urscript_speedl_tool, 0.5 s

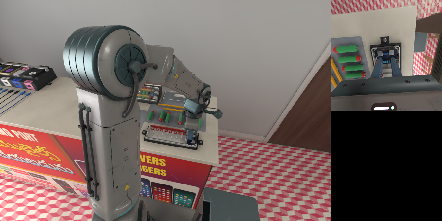R 106 540 439, 0 100 0, -22 0 -98, 21. Base. Head -77 42. Camera 585, 0 68 74, 100 0 0

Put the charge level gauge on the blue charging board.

speedl(in_tool([0.000, -0.004, 0.027, 0.00, 0.00, 0.00]), a=5)
rq_move(237)
set_base([0.000, 0.000, 0.000])
set_head([0.00, 0.00])
